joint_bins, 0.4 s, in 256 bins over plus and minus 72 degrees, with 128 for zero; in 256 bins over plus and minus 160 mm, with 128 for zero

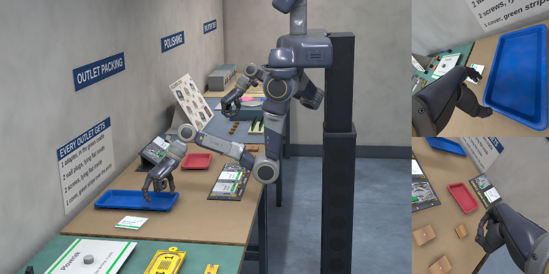R joints -69 -54 102 110 81 -81 -37, 346 -397 171, 1 0 -100, 87 49 0, 0, tips 17 39 105, 19 51 107, 6 43 69, -10 41 61, -21 40 55. L joints -11 14 14 97 -25 -81 35, 501 275 64, 0 -1 -100, -75 -66 1, 78, tips 16 0 124, 23 -93 125, 6 -93 125, -10 -40 66, -22 -39 59. Torso joints 620. Base. Camera -10 1887 756, 20 -94 -28, -98 -19 -4

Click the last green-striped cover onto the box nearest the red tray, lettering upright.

128 128 128 128 128 128 128 0 128 128 128 128 128 128 128 128 128 128 128 128 128 128 128 138 161 136 84 98 120 171 205 128 128 128 128 128 128 128 128 128 128 128 128 128 128 128 128 128 128 128
